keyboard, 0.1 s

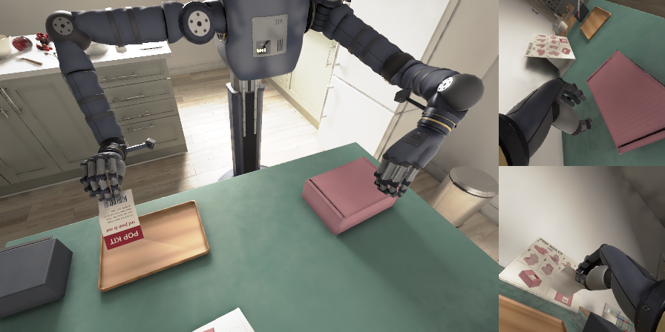R -299 408 332, 34 34 -88, 13 -94 -32, 0, tips 15 43 124, 20 54 125, 4 53 125, -12 50 121, -27 50 109. L 334 416 371, 7 98 -20, 90 3 44, 40, tips 15 -19 124, 21 -74 125, 4 -74 125, -13 -75 122, -28 -77 109. Base. Camera 1419, 0 70 72, 100 0 0

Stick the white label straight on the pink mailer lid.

R> d22 w5 L> x1
